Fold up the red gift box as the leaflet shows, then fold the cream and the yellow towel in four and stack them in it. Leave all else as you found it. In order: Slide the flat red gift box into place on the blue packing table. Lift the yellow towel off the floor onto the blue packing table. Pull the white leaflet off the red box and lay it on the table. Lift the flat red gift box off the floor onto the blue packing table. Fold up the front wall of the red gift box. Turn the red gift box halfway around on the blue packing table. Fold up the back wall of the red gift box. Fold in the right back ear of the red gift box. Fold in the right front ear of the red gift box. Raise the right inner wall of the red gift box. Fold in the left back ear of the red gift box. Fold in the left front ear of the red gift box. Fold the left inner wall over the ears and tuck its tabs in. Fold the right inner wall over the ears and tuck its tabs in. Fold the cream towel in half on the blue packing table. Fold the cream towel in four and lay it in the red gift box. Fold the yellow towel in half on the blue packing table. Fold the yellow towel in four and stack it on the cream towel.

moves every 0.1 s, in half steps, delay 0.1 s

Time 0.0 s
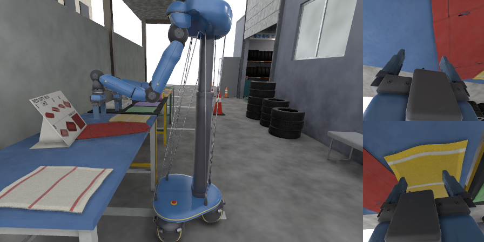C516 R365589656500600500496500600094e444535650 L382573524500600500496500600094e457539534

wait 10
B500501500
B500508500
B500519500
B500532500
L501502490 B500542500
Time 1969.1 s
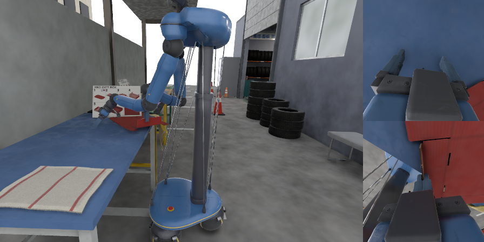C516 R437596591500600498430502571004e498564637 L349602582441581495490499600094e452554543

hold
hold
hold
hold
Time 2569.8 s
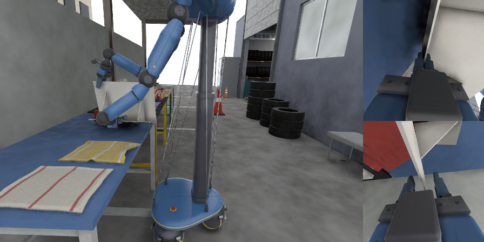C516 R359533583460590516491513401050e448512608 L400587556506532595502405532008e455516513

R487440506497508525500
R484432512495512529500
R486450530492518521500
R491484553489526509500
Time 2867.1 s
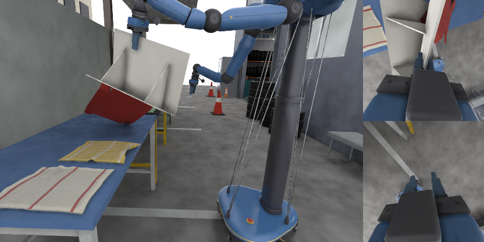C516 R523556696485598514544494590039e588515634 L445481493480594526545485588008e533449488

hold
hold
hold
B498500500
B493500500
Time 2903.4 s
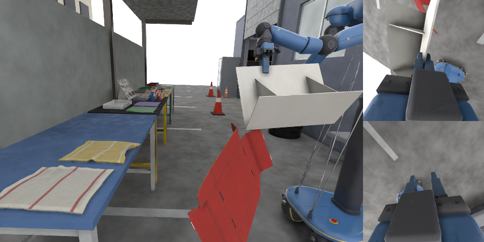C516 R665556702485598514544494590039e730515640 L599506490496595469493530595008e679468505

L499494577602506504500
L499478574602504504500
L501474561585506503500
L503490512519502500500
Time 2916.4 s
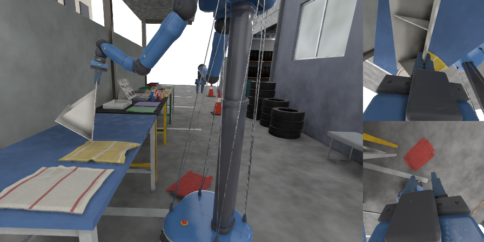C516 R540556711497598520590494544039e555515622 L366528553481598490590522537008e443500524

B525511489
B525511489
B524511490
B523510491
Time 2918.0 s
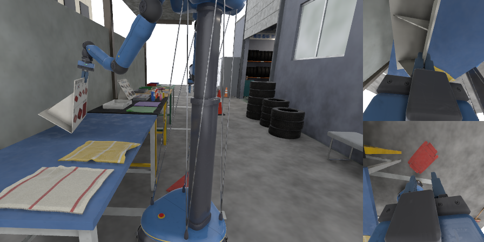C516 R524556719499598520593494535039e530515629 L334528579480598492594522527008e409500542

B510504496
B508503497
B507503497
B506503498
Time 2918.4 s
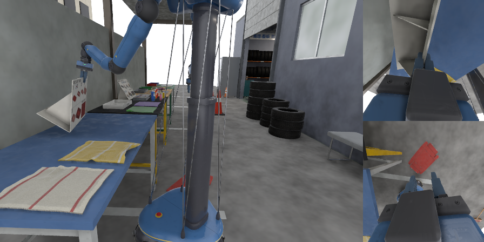C516 R521556721499598520594494534039e526515631 L330528583480598492594522526008e404500545

B505502498
B503501499
B502501499
hold
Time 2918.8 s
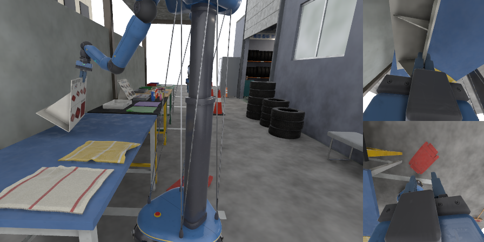C516 R520556721499598520594494533039e524515631 L329528584479598492594522526008e403500546

hold
hold
L504498495
L505502490
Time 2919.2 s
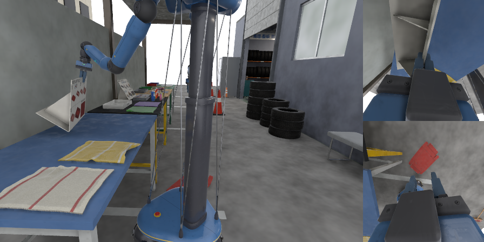C516 R520556721499598520594494533039e524515631 L329528584479598492594522526008e403500546

L508506483
L510508479
L514510474497502499500
L514510470
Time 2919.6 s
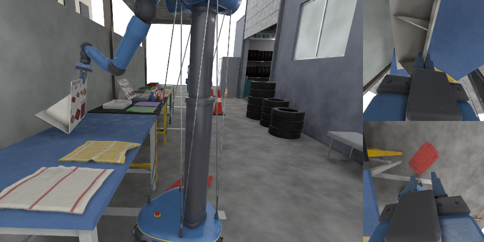C516 R520556721499598520594494533039e524515631 L331530579480598492594522525008e405503543

L516512469499500498500
L517514468499500498500
L517514468497502499500
L516512469497502499500
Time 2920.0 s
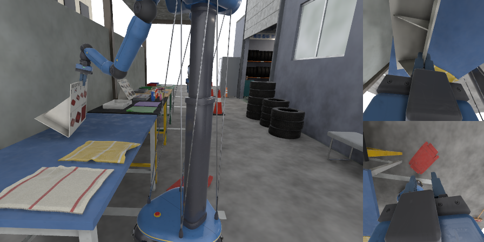C516 R520556721499598520594494533039e524515631 L335534572481598492595521524008e409508539

L516512469
L516514469499500498500
L511516469498502497500
L505520473498502497500
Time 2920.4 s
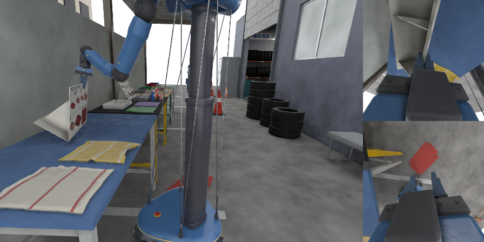C516 R520556721499598520594494533039e524515631 L338537566483598492595519523008e412511534

L497518483500500496500
L492518491500500496500
L488512496500500496500
L492508498
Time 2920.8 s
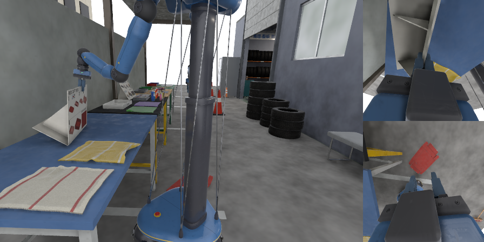C516 R520556721499598520594494533039e524515631 L336542563487599493596515523008e411511533

hold
L500498500
hold
hold
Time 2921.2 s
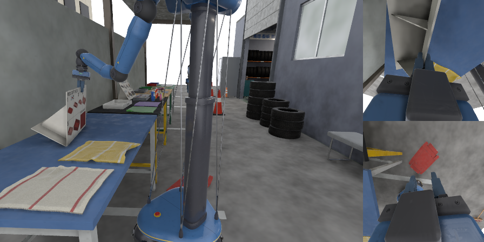C516 R520556721499598520594494533039e524515631 L335542563487599493596515523008e411511533

hold
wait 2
L501500497500500500539
L501502497
hold
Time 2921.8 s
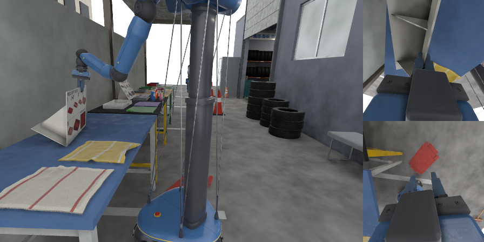C516 R520556721499598520594494533039e524515631 L335543563487599493596514523008e411511533

hold
L500500500500500500500
L501504502
hold
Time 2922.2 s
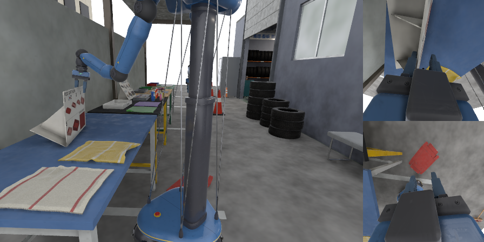C516 R521556721499598520594494533039e524515631 L335543563487599493596514523047e411511533

hold
L495498496
L488496496
L477496493
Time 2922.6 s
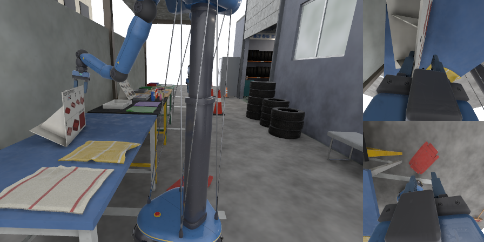C516 R521556721499598520594494533039e524515631 L335543563487599493596514523047e410510533

L469498491
L463502490
L460502490
L460504490
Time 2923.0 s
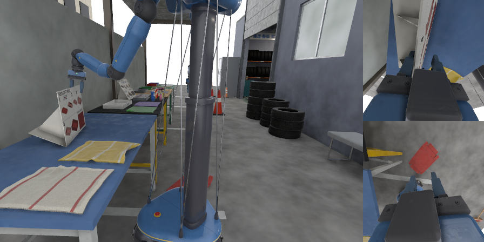C516 R520556721499598520594494533039e524515631 L327543561487599493596514523047e404506533

L460504490
L461504491
L462506489
L460508490
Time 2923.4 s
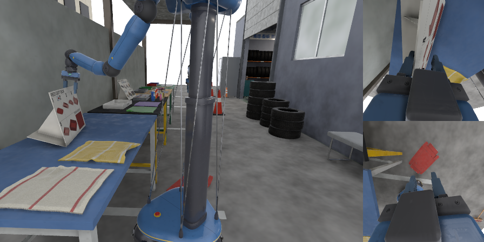C516 R520556721499598520594494533039e524515631 L319544559487599493596514523047e398502533

L461508491
L463510490
L462512489
L464512492
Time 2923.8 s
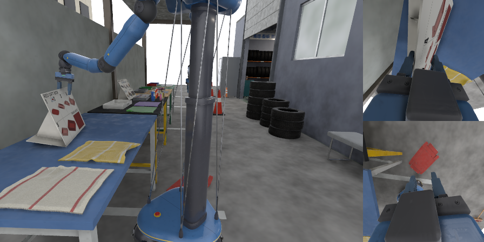C516 R520556721499598520594494533039e524515631 L310547557487599493596514523047e391496534

L467512493
L471510492
L474510493
L477510493
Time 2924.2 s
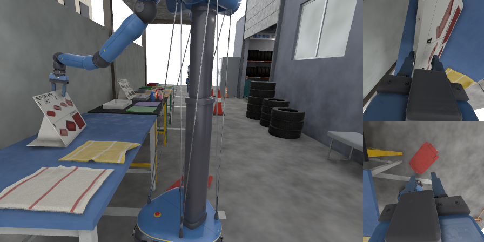C516 R520556721499598520594494533039e524515631 L303550555487599493596514523047e385489534

L480510494
L482508495
L483506496
L483506496
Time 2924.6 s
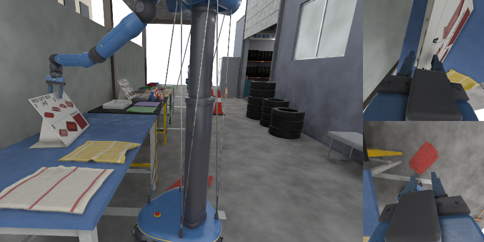C516 R521556721499598520594494533039e524515631 L299552554487599493596514523047e382484534

L486508497
L488506496
L491502496
L492494498
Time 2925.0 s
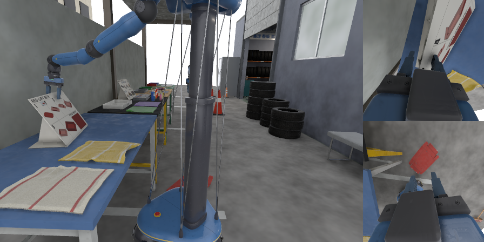C516 R521556721499598520594494533039e524515631 L296553553487599493596514523047e377476534

L494484499
L500466500
L506454501
L508448502
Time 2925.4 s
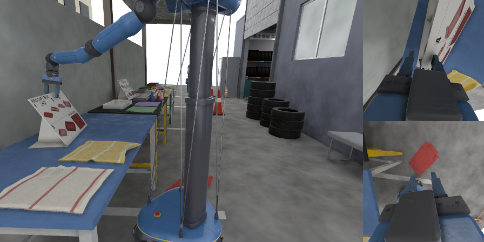C516 R520556721499598520594494533039e524515631 L295548553487599493596514523047e379479534

L510444501
L518448503
L525458506
L518476505
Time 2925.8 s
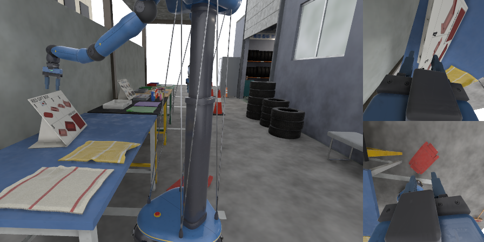C516 R521556721499598520594494533039e524515631 L298536554487599493596514523047e382485534

hold
L502498499
hold
hold
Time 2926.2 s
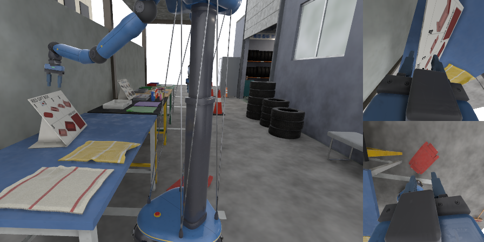C516 R520556721499598520594494533039e524515631 L299534554487599493596514523047e383485534

hold
hold
L498500501
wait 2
L500500500
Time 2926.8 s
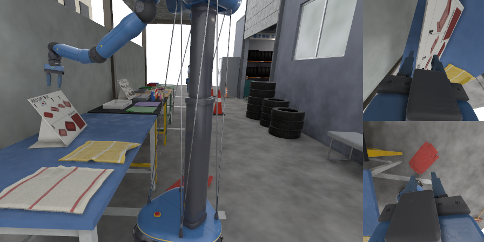C516 R520556721499598520594494533039e524515631 L299535554487599493596514523047e382485534

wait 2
L510502505502496499510
L524508511503492498500
L538514519503490498500
L548518524504486495500
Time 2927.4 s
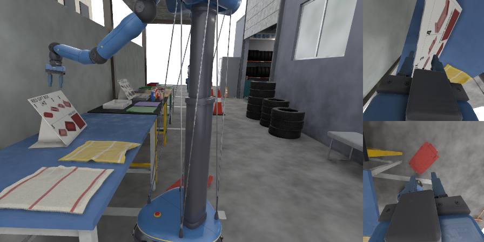C516 R520556721499598520594494533039e524515631 L302536556488599494595513527057e386489534

L560522531507482493500
L570524536510480494500
L574526538508478495500
L573526537507476493500
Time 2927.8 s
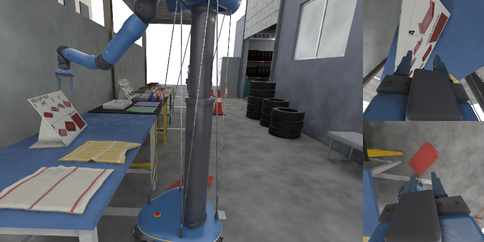C516 R520556721499598520594494533039e524515631 L316541563493600499591507541057e395499535

L572528539509476492500
L572528539509478492500
L571528538509478492500
L571532538509476492500
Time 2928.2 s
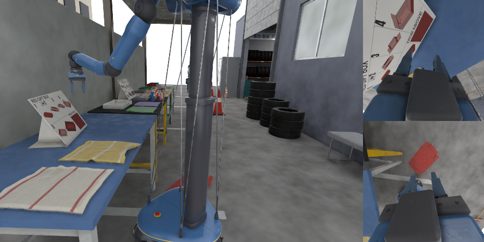C516 R521556721499598520594494533039e524515631 L332547572498600504582500557057e405506535

L570536536509474492500
L570538536511474491500
L568538537511474491500
L567538538512474493500
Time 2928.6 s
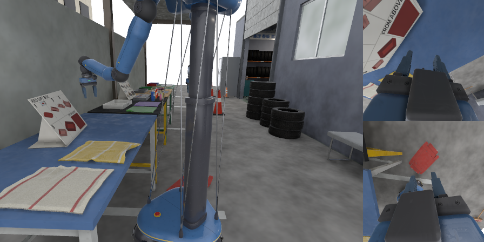C516 R521556721499598520594494533039e524515631 L348555580503599511569490571057e416513534

L566538536512474493500
L566538536511474491500
L568540537511474491500
L567538535510474494500
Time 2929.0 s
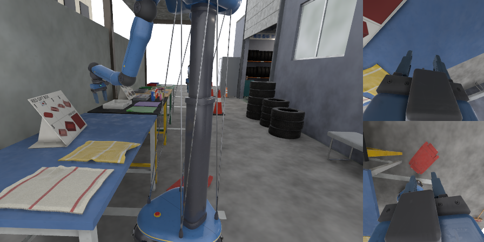C516 R521556721499598520594494533039e524515631 L363564588506598520552480583057e426518531

L566538536509474492500
L567538538511474491500
L567540538512474493500
L563538536512474493500
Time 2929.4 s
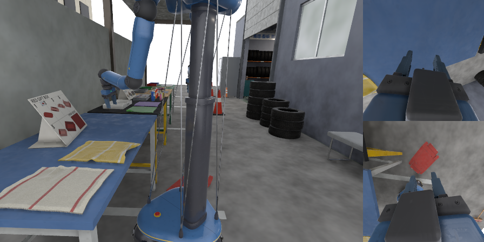C516 R521556721499598520594494533039e524515631 L376571596506596527536472589057e433521528

L557532530509476492500
L547526525507480493500
L533520519505486497500
L523514514503492498500
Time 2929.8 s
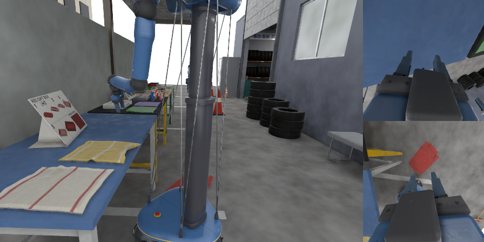C516 R521556721499598520594494533039e524515631 L389579603506593535516464592057e442523524

L513506506503496498500
hold
hold
hold
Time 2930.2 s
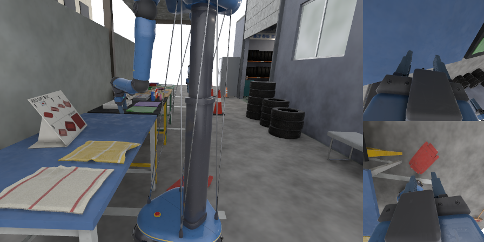C516 R521556721499598520594494533039e524515631 L392581604505593537513462592057e443523524

L500500500
B499497496
B496490489
B492483481
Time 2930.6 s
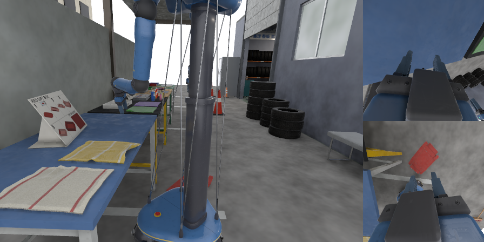C516 R524556721500598520595493532039e527515632 L394581607506593537514462591057e444523525

B488477473
B486472467
B484467462
B482464457
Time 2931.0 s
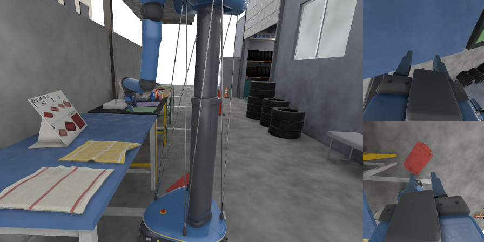C516 R555556724502598520597494523039e549515634 L414581622510593536523462590057e455523536

B480461453
B479460452
B479460452
B479461452
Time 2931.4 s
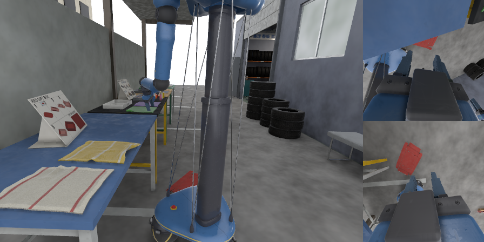C516 R601556721504598520599494508039e581515633 L446581641515593534536462585057e475523550

B481462454
B482464458
B484468463
B487474468
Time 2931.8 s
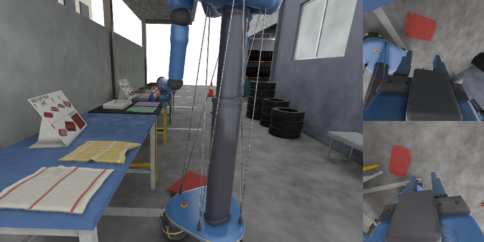C516 R641556713507598519600494495039e610515628 L478581654519593532547463580057e493523559

B490480474
B493485482
B496491490
hold
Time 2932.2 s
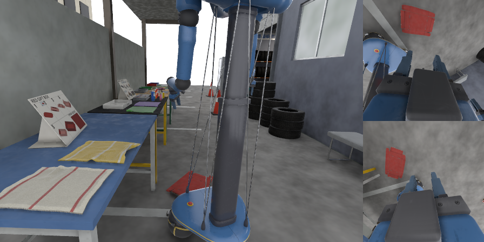C516 R659556707508598519599494489039e623515624 L492580658521593531552463577057e502523563

hold
hold
hold
hold
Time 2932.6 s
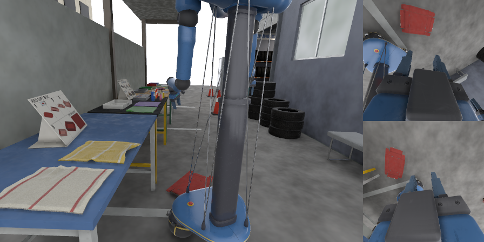C516 R657556707508598518599494489039e622515624 L491581658521593531552462577057e502523563

hold
hold
R500504500 L500504500
R497510499e500512500 L497512499e500512500
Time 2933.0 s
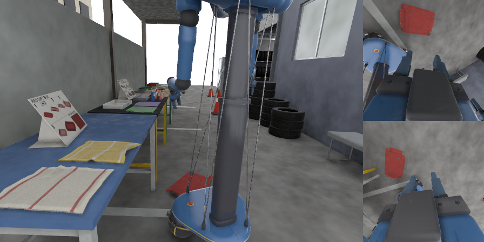C516 R658556707508598519599494489039e622515624 L492581658521593531552462577057e502523563

R497518499e500522500 L497518499e500522500
R500524500e500526500 L500524500e500528500
R501528502e500530500 L501528502e500530500
R502534499e500536500 L502534499e500536500
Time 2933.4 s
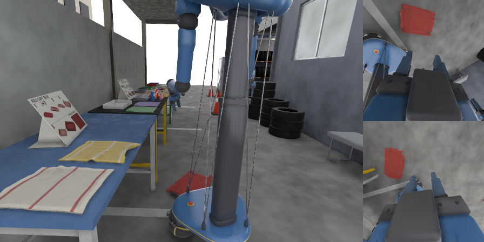C516 R658562707508598519599494489039e622521624 L491587658521593531552462577057e502529563

R500540500e500540500 L502540499e500540500
R500546500e499542498 L500546500e500542500
R500552500e499542498 L498552501e500542500
R499548498e499542498 L498548501e500542500
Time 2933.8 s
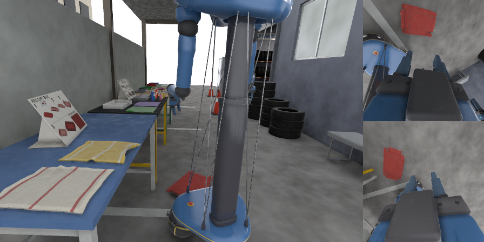C516 R658572707508598519599494489039e622530624 L491597658521593531552462577057e502538563

R499540498e500542500 L500540500e500540500
R500540500e500540500 L502540499e500540500
R500538500e500540500 L501538497e500540500
R500538500e500540500 L499538498e500540500
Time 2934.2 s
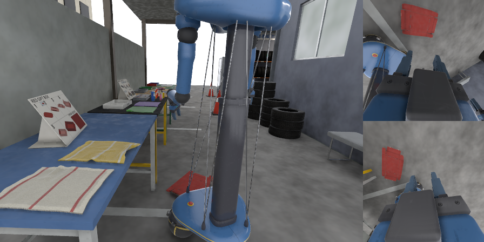C516 R658582707508598518599494489039e622539624 L491606658521593531552462577057e502547563

R500538500e500540500 L500538500e500540500
R500540500e500540500 L500540500e500540500
R500540500e500540500 L500540500e500540500
R500538500e500540500 L500538500e500540500
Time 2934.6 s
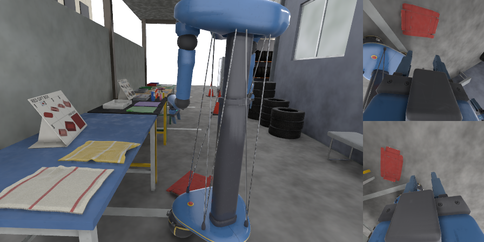C516 R658591707508598518599494489039e622548624 L491615658521593531552462577057e502556563

R500540500e500540500 L500540500e500540500
R500540500e500540500 L500540500e500540500
R499538498e500540500 L500538500e500540500
R499536498e500540500 L500536500e500540500
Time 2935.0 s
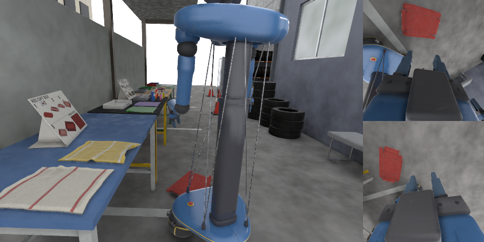C516 R658599707508598518599494489039e622557624 L491624658521593531552462577057e502564563

R500538500e500540500 L500536500e500540500
R500542500e500540500 L500542500e500540500
R502540499e500540500 L500542500e500540500
R502538499e500540500 L500540500e500540500
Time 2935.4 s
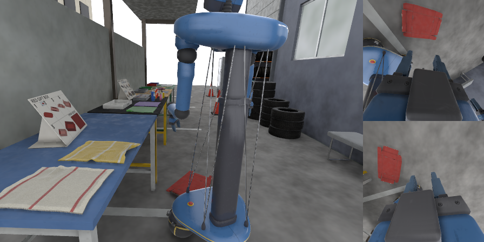C516 R658608707508598518599494489039e622566624 L491633658521593531552462577057e502573563

R500538500e500540500 L500538500e500540500
R500538500e500540500 L499538498e500540500
R500538500e500540500 L499536498e500540500
R500540500e500540500 L500540500e500540500
